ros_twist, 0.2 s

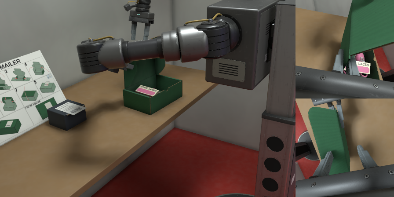R 566 -29 294, 3 24 -97, 100 -7 2, 61. L 568 54 185, -9 -88 -47, -99 11 -2, 8. Base. Camera -397 1262 730, 53 -74 -42, -82 -57 -5

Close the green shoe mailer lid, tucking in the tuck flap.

right_twist: {linear: {x: -0.057, y: 0.002, z: -0.122}, angular: {x: 0.00, y: 0.00, z: 0.00}}
right_gripper: {position: 0.062}
left_twist: {linear: {x: -0.002, y: 0.003, z: -0.001}, angular: {x: 0.01, y: 0.02, z: 0.01}}
left_gripper: {position: 0.023}
cmd_vel: {linear: {x: 0.000, y: 0.000}, angular: {z: 0.00}}
